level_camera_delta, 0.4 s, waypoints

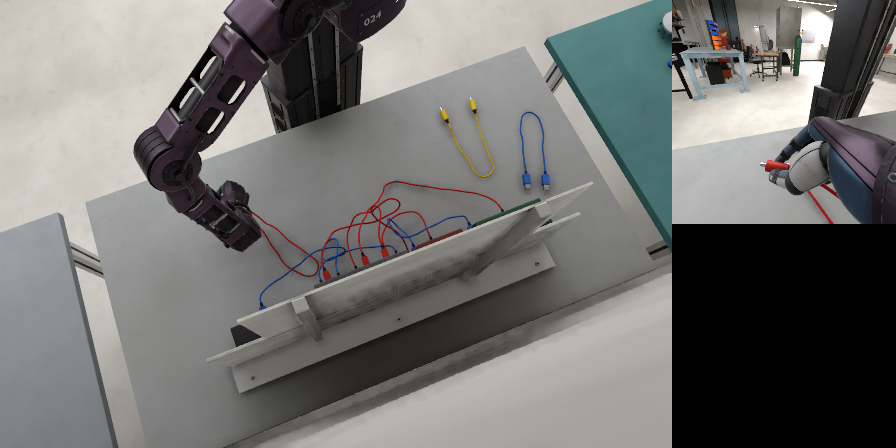R -302 1126 420, -60 78 15, 24 0 97, 3, tips 12 26 104, 14 46 106, 5 37 53, -8 34 48, -18 34 43. Base. Camera 2058, -2 95 30, 100 2 0

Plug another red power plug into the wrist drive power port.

R482497482500455500497t505525490i505475487m500500500r500501499l500501499 B500500500
